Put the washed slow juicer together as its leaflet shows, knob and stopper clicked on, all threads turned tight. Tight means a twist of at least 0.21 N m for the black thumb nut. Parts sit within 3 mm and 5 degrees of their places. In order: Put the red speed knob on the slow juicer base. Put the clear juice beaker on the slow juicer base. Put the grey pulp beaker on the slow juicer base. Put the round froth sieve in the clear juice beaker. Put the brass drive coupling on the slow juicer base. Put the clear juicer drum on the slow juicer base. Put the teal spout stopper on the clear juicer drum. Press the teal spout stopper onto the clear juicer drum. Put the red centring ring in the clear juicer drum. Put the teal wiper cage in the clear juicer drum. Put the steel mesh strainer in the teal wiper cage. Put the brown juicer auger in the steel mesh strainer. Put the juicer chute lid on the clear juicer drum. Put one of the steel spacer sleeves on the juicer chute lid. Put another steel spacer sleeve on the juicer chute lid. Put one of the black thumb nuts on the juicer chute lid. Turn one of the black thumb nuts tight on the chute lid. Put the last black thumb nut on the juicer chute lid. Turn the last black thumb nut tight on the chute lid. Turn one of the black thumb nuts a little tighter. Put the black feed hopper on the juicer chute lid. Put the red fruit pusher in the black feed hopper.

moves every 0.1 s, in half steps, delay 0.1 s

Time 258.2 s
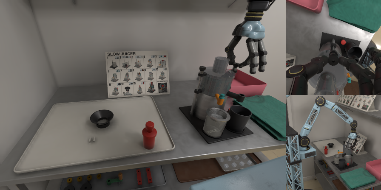C531 R616555417500600500543500410024t500475676i530594676m500522678r470594676e578422327

R502500499500416500500t500496500m500504500
R502500499500406500500t500496500
R500500500500406500500
R500500500500406500500i500507497r500507497
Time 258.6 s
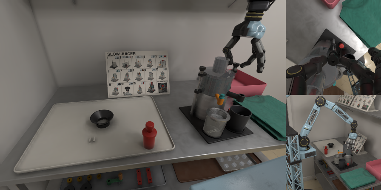C531 R616555417500600500581500441030t500472676i530594676m500525678r470594676e582422326

R500500500500406500500i500516491r500519490
R500500500500406500500i500517491m500501500r500520489
R500498500500406500500i500516490r500516489
R500498500500406500500i500514490r500512491
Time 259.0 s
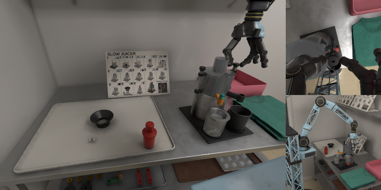C531 R616555417500600500600500503033t500471675i530607669m500526678r470610669e587421325

R500500500500406500500i500511491r500509492
R500500500500408500500i500508494r500506495
R500500500500408500500r500503497
R500500500500406500500i500502498r500502498e529500494
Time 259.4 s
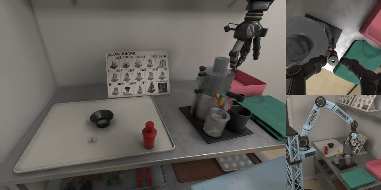C531 R616555418500600500577500564033t500471675i530622659m500527678r470622659e591421324

R500500500500406500500r500502499
R502500499498406501500i500501499
R500500500498408501500i500503497
R500500500500408500500t500503500m500497500
